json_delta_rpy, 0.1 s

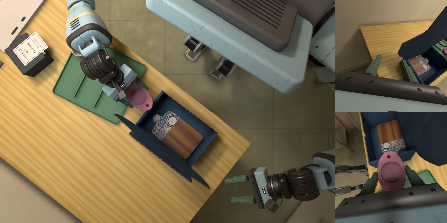R 499 -107 127, 5 59 -81, 100 -6 1, 72. L 549 334 205, 70 -48 -53, -57 -82 -1, 54. Base. Camera 454 22 1015, 3 -1 -100, -61 79 -2

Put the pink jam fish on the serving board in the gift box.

{"right": {"position": {"x": -0.1, "y": 23.7, "z": 1.0}, "rotation": {"roll": 0.0, "pitch": -0.1, "yaw": 0.2}, "grip": 0.61}}
